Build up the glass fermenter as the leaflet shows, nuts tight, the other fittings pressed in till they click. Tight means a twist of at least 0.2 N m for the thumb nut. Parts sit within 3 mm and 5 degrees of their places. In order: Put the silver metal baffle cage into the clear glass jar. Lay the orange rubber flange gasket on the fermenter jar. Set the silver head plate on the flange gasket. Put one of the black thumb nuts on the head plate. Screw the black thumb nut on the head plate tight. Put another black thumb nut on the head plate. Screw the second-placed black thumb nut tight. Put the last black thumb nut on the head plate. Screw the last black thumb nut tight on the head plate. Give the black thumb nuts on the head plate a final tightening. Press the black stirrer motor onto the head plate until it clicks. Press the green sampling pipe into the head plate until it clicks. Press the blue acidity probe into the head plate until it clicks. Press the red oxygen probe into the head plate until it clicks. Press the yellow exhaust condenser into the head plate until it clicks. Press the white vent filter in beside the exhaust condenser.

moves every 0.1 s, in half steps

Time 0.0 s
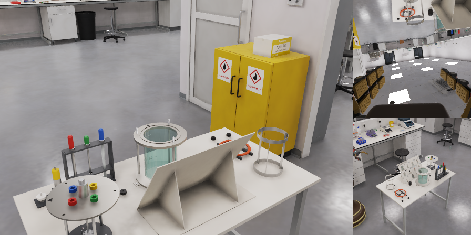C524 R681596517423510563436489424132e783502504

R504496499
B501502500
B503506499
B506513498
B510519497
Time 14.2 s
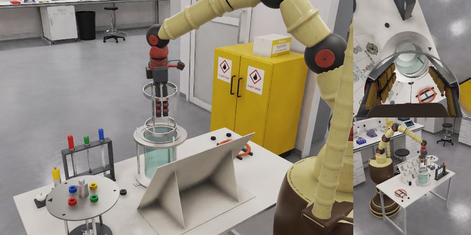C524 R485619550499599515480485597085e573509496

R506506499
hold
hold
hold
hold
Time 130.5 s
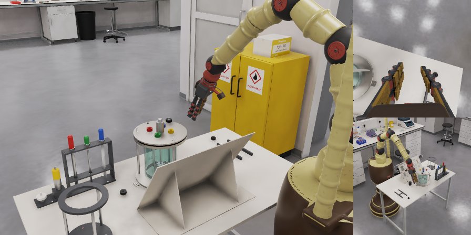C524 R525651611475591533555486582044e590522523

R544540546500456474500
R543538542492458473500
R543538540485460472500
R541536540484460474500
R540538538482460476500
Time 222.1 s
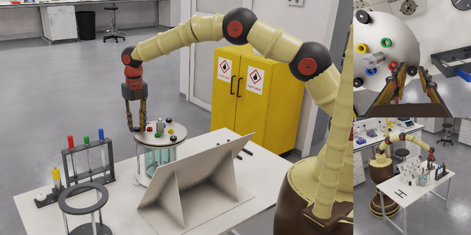C524 R461640551500600500414500449033e551537507

R502496500498430500500
hold
R504496499500496502500
hold
hold
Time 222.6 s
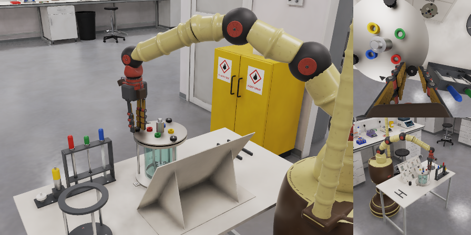C524 R461640551500600500434500425033e551537507

R502496500500502500467
R502496500500506500500
R504496497500508500500
R504496497500514500500
R504496499500534500500
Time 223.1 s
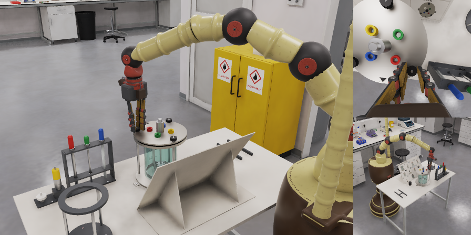C524 R461640551500600500430500429025e551537507

R504496499500558500500
R504496499502584500500
R504496499502604500500
R504496499502614498500
R504496499502614498500
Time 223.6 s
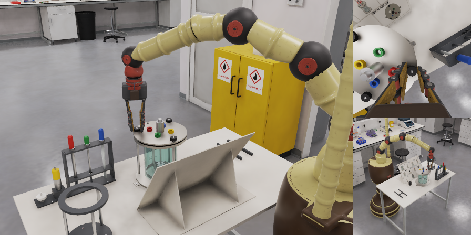C524 R461640551499600500400499500025e551537507

R506496499502614498500
R506496499502614498500
R506496499502616498500
R506496499502616498500
R508496499500614498500
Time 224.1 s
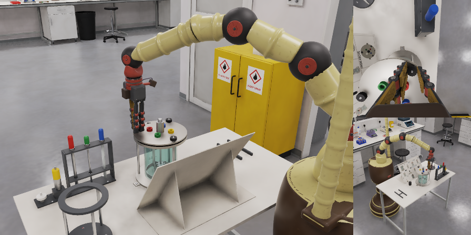C524 R460640552499600500450499587025e551537507

R508496497500614498500
R508496497502614498500
R508496497502614498500
R508496497500616498500
R504496499500496500500
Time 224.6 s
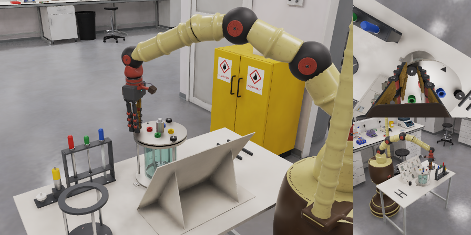C524 R461640552499600500549500587025e551537507

hold
hold
hold
hold
R502496498500522500500
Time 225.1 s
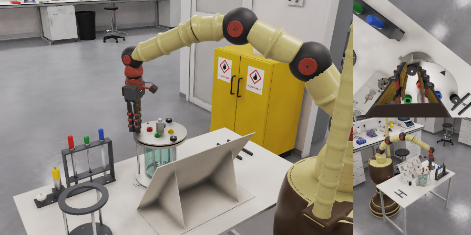C524 R461640552499600501529500596024e551537507

R502496498500548500500
R502496498500560500500
R502496498500562502500
R502496500502562502500
R502496498500558500500
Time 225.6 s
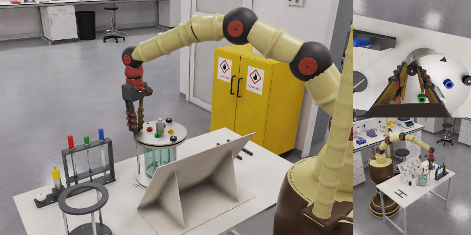C524 R461640552499600501570500571025e551537507

R502496498500538500500
R502496500
hold
hold
R502496500500524502500
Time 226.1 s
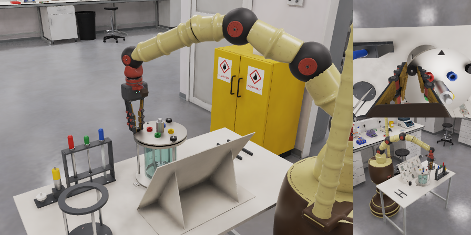C524 R461640552500600501581500559024e551537507

R502496500500542502500
R502496500500534500500
hold
hold
hold
R504496499500500500500
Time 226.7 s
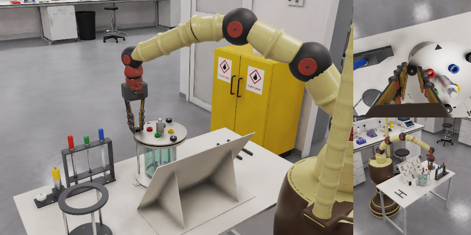C524 R461640552500600500591500542024e550537507

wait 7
R504496499500500500512
hold
hold
hold
hold
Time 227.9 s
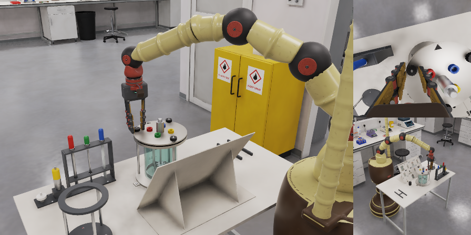C524 R461640552500600500591500542036e551537507

hold
hold
hold
R504464501500500502500
R509432505500498502500
R527416520500484502500
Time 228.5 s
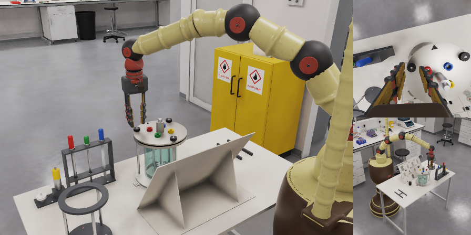C524 R461634552499600501590501543036e553534506

R552430534500470500500
R568450548500460500500
R575470551498454498500
R579488552498452498500
R577500553500452498500
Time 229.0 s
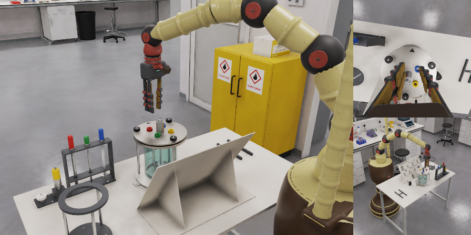C524 R480623565499600500566501575036e564525510

R575516551500456500500
R568532544500460500500
R549548531500472498500
R525548516500484498500
R509532505
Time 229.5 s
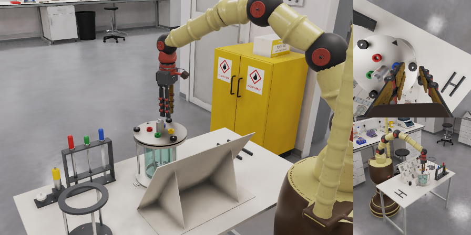C524 R492634574500600499544501590036e569525515

R504508499
hold
hold
R506510501502500502500
R506526501502502502500
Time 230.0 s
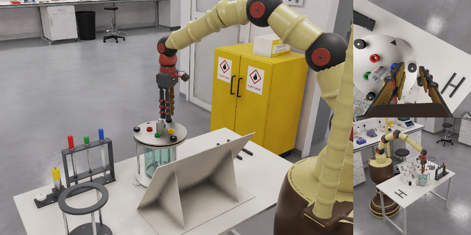C524 R492636574500600500544500590036e569525515

R508530499
R506522499
R504510499
hold
hold
hold
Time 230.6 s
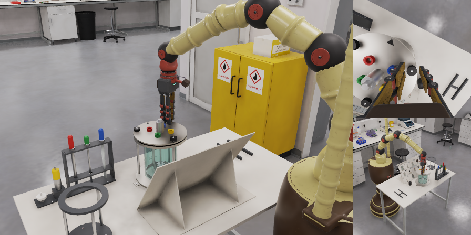C524 R493641574500600500545500589036e568527515

R504496499500500500464
hold
hold
hold
hold
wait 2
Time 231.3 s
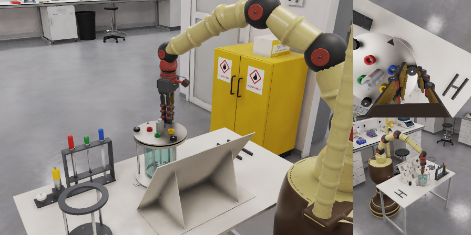C524 R493641574500600500545500589025e568527515

hold
hold
hold
hold
hold
R502496500500524500500
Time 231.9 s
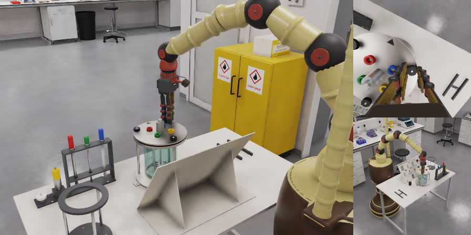C524 R493641574500600500546500589024e568527515

R502496500502548500500
R504496499502562500500
R504496499500564500500
R502496502500562500500
R501496504500558500500
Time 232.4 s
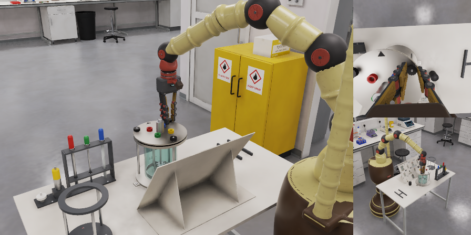C524 R493641573500600500582500558025e568527515

R501496504502538500500
R504496501502516502500
hold
hold
R504496499500522500500
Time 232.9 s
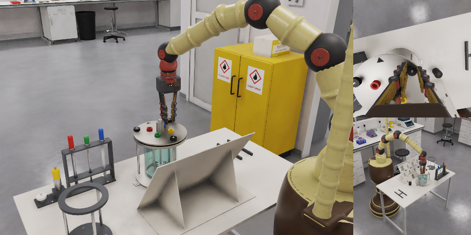C524 R493641574500600501591500542024e568527515

R504496499500542500500
R504496501500534500500
R502496502
hold
hold
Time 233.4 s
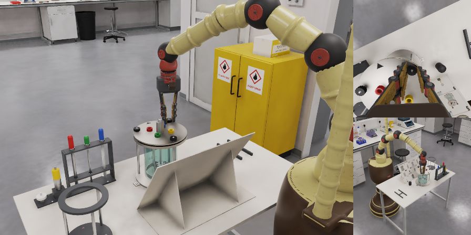C524 R493641574500600500597500524025e568527516

R502496502502524500500
R502496502502542500500
R504496501502532500500
R504496499
hold
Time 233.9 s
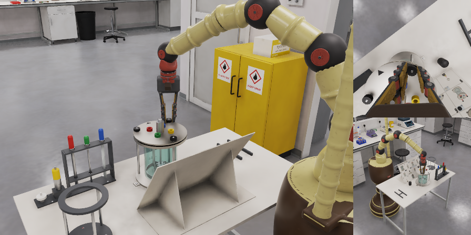C524 R493641574500600501600500505024e568527515

R504496499500502500500
R504496499500504500500
R504496499500516500500
R504496499500526500500
R504496501500522500500
R504496501
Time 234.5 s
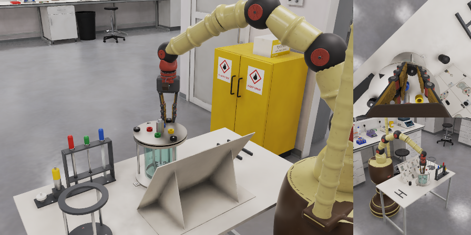C524 R493641574500600500600500493025e568527515

hold
hold
R504496499502516500500
R504496499502528500500
R504496501500522500500
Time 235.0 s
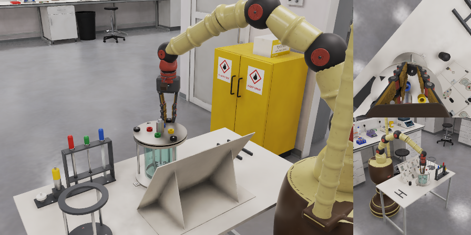C524 R493641574500600501599500483025e568527515

R504496501500510500500
hold
hold
R504496499500500500500
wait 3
R504496499500500500511
hold
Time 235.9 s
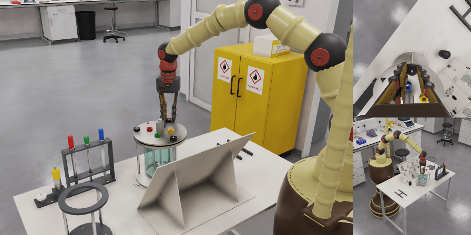C524 R493641574500600500598500479024e568527515

hold
hold
hold
hold
hold
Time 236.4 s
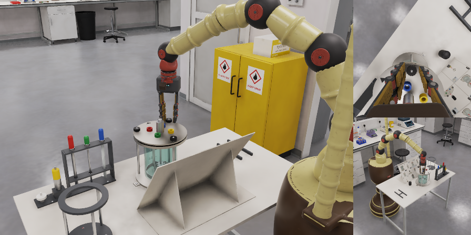C524 R493641574500600500598500479036e568527515

hold
hold
hold
R504462499500500500503
R503428495500498500500
R505404481500486502500
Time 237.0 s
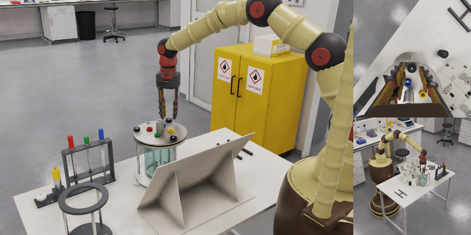C524 R492634574500600500598500480036e570524514

R510410460500470500500
R510430446500458500500
R510458438500452498500
R510482438500450498500
R510492438498450500500
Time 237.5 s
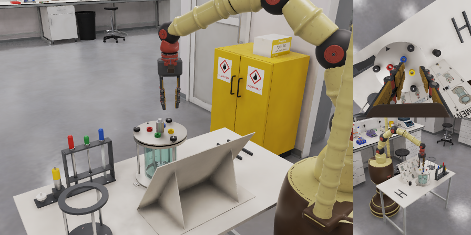C524 R494619560500600501599500517039e576514504

R512498435498450500500
R514504435498448500500
R514510435498448500500
R512516435498450500500
R512528435500452498500
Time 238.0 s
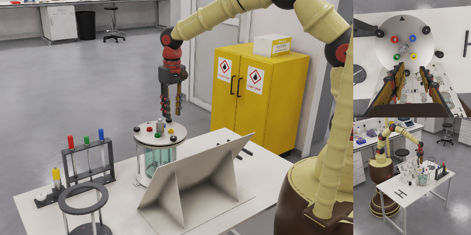C524 R497622543499600501580500559039e581510495

R511542440500454498500
R509552454498464500500
R508554472498478500500
R506534489
hold
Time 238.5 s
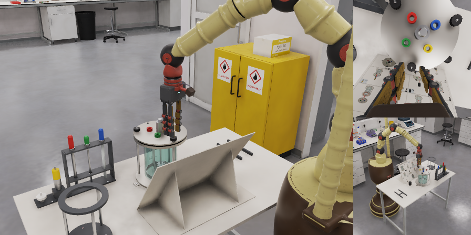C524 R498635533500600501561499579039e578512493

hold
hold
R502510498
R502526498498500502500
R502530498
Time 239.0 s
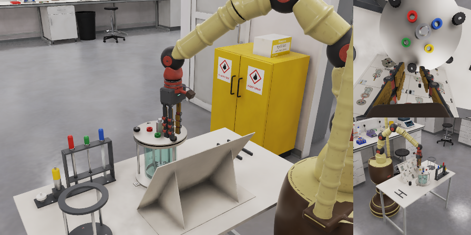C524 R498638532500600500562500579039e577513493

R502520500
R504508499
hold
hold
hold
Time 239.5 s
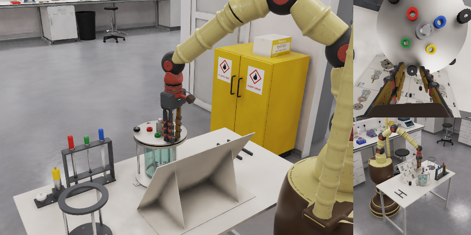C524 R498641532499600500562501579039e577514494

R502498500500500500461
hold
hold
hold
hold
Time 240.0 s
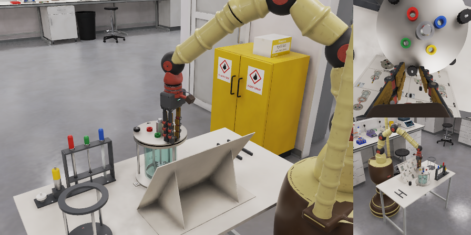C524 R497641532499600500562501579033e576514494

hold
hold
hold
hold
hold
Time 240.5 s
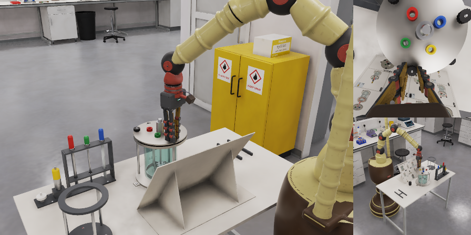C524 R498641532499600500562500579024e576514494

hold
hold
R502496498
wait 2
R502496498500524500500
R502496498500548500500
R502496498500560500500
R502496498500562500500
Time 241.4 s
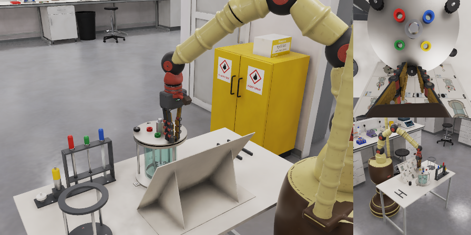C524 R498641532499600500580501560024e576514494

R502496498500562500500
R502496498500558500500
R502496498500538500500
hold
R500496500500506500500
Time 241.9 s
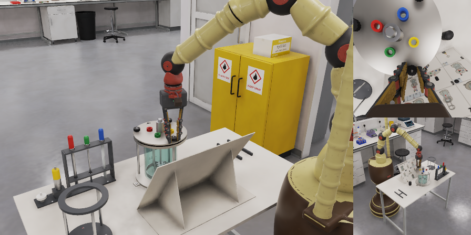C524 R498641532500600500596500526024e576514494

hold
hold
R500496500500502500512
hold
hold
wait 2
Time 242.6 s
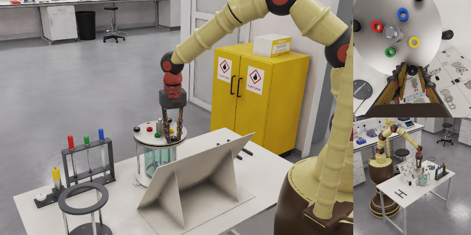C524 R497641532500600500597500526029e576514494

hold
hold
hold
hold
R504458499500500502526
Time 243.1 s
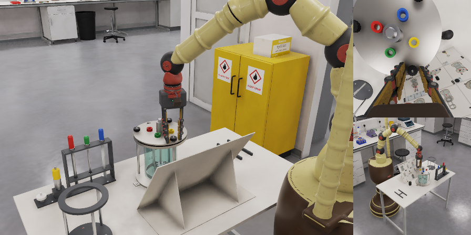C524 R497641532500600500597500525037e576514494

R504418501501498504500
R507390505506494511500
R516390510509488519500
R523400519514476526500
R533418529521466529500
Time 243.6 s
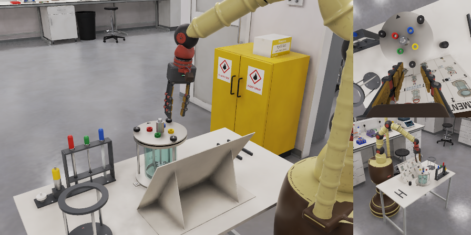C524 R501615535483598507592513538048e593503487

R540448536524460523500
R544476538525456514500
R545504540526454508500
R547518541529454504500
R551530541528454496500
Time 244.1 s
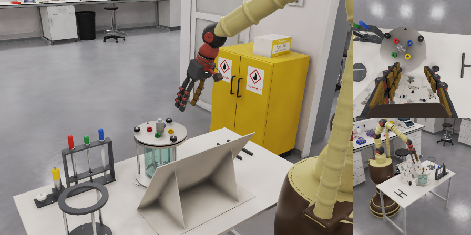C524 R511612545469593519570509571063e610499481

R553538540525454490500
R553548542522454486500
R553556542522454486500
R555562542520452485500
R555568540516452483500
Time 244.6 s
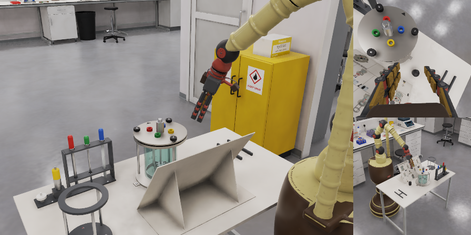C524 R526628557470592525529484594063e610501485

R550574537508454487500
R546578533498456490500
R543580530489458496500
R536580525482460503500
R531586519479464507500
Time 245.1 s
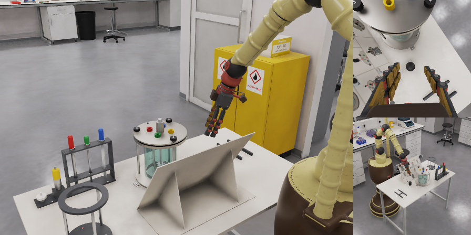C524 R535648565469595509494489599063e604509501

R525594516480470511500
R520596511482478513500
R513588506491486509500
R509564503499494504500
R506530497
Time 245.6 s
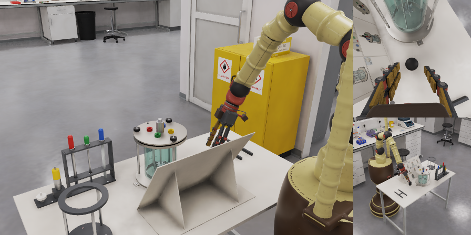C524 R540673568462592490476501597063e599526519

Re504522497
R502496498
hold
hold
hold
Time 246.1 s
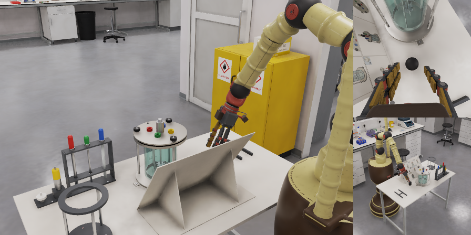C524 R540673568462592491476500597063e600527519

hold
R502496500
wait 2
R496520499
R487542496500498500500
R483552493
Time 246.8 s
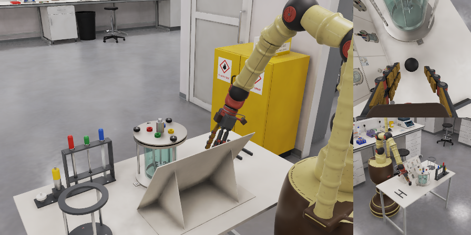C524 R538677567462592491476500597063e597530521

R483546495
R489538494
R491526495
R495512497
hold
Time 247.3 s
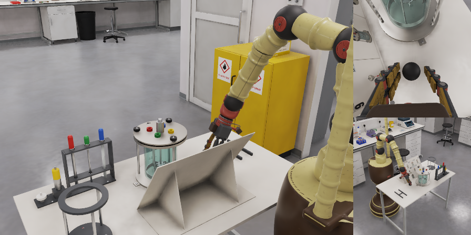C524 R534687567462592490475500597063e593537524

hold
hold
R504496499500500500460
R502496500500500500460
R502498500500500500460
hold
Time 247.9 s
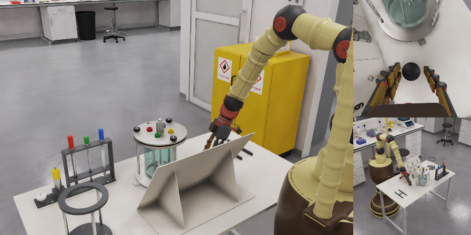C524 R534687567462592491476500597060e593537524

R502496500500500502460
R502496500500500502460
R504496499500500500460
R504496499500500500490
R502496500500500500490
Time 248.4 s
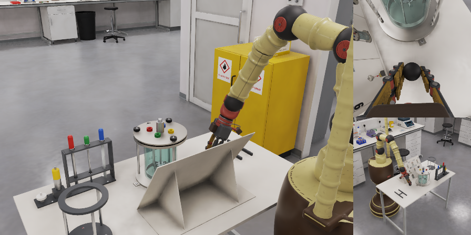C524 R534687567462592491475500597041e593537524

R502496500500500500490
hold
hold
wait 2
R502460500
R500422500500502500500
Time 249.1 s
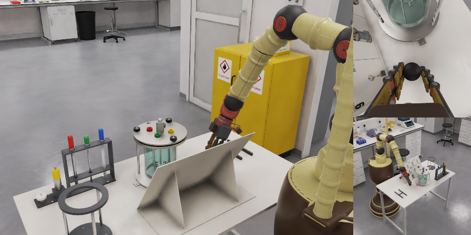C524 R534685567462592490475500597041e594536523

R498392500
R497388496498502500500
R491384497498504500500
R488386498498506498500
R483388495500508498500
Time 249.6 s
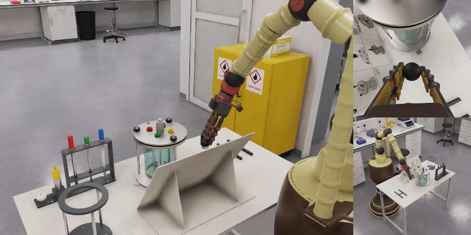C524 R533660566462592492479500598041e600519511

R477390494500510498500
R470392491500514498500
R462396488500518498500
R451402483500522498500
R440412481500528498500
